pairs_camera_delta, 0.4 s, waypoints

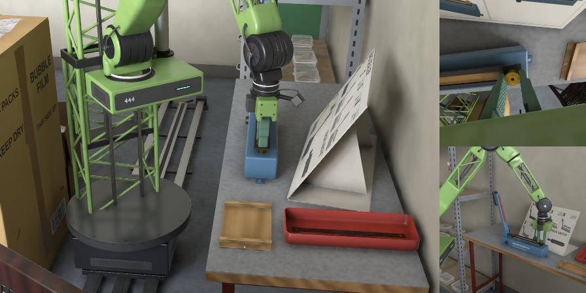R 105 -6 1472, -3 89 46, 6 46 -88, 25. Base. Camera 757, 2 -89 -46

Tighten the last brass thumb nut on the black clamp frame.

position x=+1 y=+0 z=+1 rotation rx=-0.7 ry=+24.1 rz=+12.6 grip=+11
